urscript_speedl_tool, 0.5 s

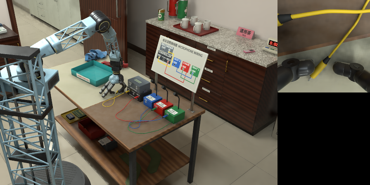R -180 1274 2169, -3 100 -1, -92 -3 -40, 29, tips 0 -27 158, 30 122 159, 0 25 160, -30 125 157. Base. Camera 1280, 0 51 86, 100 0 0

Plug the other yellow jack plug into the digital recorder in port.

speedl(in_tool([0.001, 0.001, 0.005, 0.00, 0.00, 0.00]), a=5)
rq_move(215)
set_thumb([0.000, 0.008, 0.000])
set_index([0.000, -0.002, 0.002])
set_middle([0.000, -0.006, 0.000])
set_ring([0.000, 0.000, 0.000])
set_base([0.000, 0.000, 0.000])
